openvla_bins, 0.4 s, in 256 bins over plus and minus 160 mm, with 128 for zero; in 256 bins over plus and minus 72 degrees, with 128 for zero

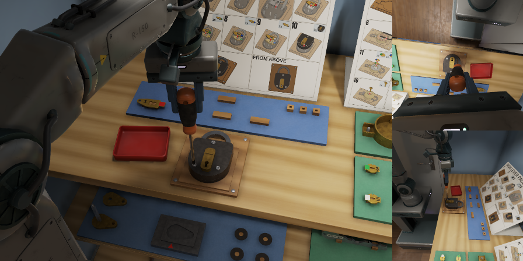R -16 -46 726, 7 66 75, -100 1 8, 31. Camera 1584, -6 -66 -75

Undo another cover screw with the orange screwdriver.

130 129 127 134 188 196 0
